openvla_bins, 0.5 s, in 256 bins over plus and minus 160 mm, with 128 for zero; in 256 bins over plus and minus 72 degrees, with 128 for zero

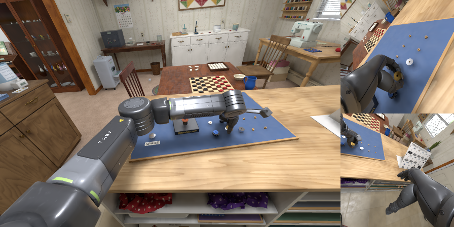R 423 87 146, 8 80 60, 51 -54 66, 96, tips 15 -12 123, 21 106 124, 4 106 125, -13 107 122, -28 104 102. L 271 67 619, 8 80 60, -41 57 -71, 25, tips 16 -26 124, 24 -66 125, 7 -66 125, -10 -42 56, -22 -41 51. Base. Head 31 29. Camera 491, -8 -80 -60

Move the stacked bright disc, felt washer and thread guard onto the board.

128 128 128 128 128 128 255 128 128 128 128 128 128 128 128 128 128 128 128 128 128 128 130 139 136 128 128 128 28 128 128 128 128 128 128 128 128 128 128 128 128 128 128 128 128 128 128 128 128
